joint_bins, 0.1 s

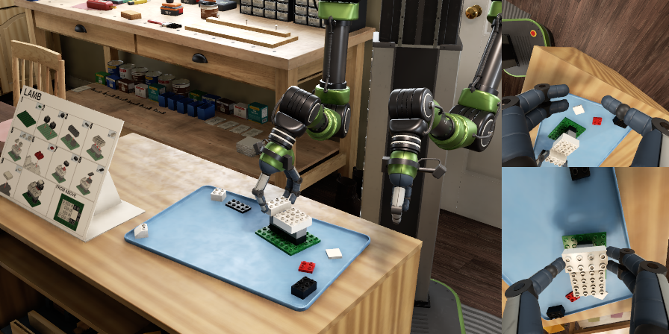R joints 10 -2 123 -19 -87 -154, 466 -324 86, -1 1 -100, -76 65 2, 57, tips 0 -37 145, 12 37 146, -12 37 146. L joints -32 23 98 -16 -84 -159, 573 -50 133, 0 0 -100, 99 -12 0, 42, tips 0 30 130, 12 -29 131, -12 -29 131. Torso joints 619. Base. Camera 1806 -136 827, -89 -17 -43, -18 98 -1

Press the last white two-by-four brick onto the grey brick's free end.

126 128 126 127 129 130 86 128 128 128 128 128 128 128 128 128 128 128 128 128 128 128 85 128 128 128 128 128 128 128 128 128 128 128 128 128
